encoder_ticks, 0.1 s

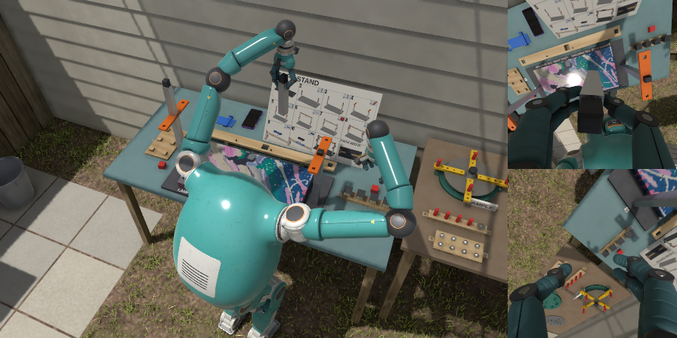R joints 119 98 -62 113 111 -109 -14, 408 -348 1136, 15 -7 -99, 50 87 1, 60, tips 0 -39 145, 12 38 146, -12 38 147. L joints 156 44 -102 49 -48 116 -57, 505 116 1278, -3 1 -100, -11 -99 0, 24, tips 0 20 145, 12 -21 146, -12 -21 146. Torso joints 424. Base. Camera -646 -640 2346, 51 42 -75, 59 -81 -4
3405,3165,1345,3332,3308,809,1891,60,0,-39,145,12,38,146,-12,38,147,3817,2545,892,2600,1500,3363,1400,24,0,20,145,12,-21,146,-12,-21,146,424,0,0,2048

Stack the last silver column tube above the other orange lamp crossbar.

3406,3162,1345,3332,3308,808,1894,60,0,-39,145,12,38,146,-12,38,147,3817,2547,892,2601,1500,3363,1399,9,0,-4,134,12,1,137,-12,-1,138,424,-1,-10,2037
